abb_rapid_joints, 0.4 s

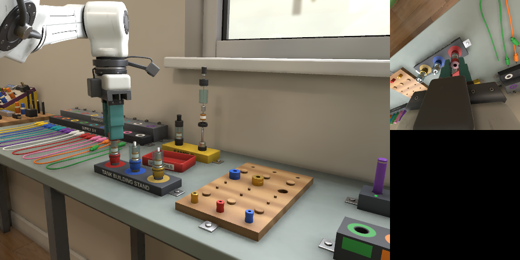R joints -88 45 51 67 -34 -98 -122, 648 463 91, 0 0 -100, 29 96 0, 21. Torso joints 504. Base. Camera 277 -80 246, 74 63 -23, 65 -76 2
MoveAbsJ [-87.6,45.2,51.0,67.1,-34.0,-98.0,-121.7], vmax, fine, tool0;
g_MoveTo 20.9;
Set_torso [504.2];
Set_base [0.0,0.0,0.0];

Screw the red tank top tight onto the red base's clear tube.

MoveAbsJ [-89.3,47.8,57.2,66.0,-38.6,-95.5,-90.8], vmax, fine, tool0;
g_MoveTo 12.6;
Set_torso [506.2];
Set_base [0.0,-0.2,0.0];
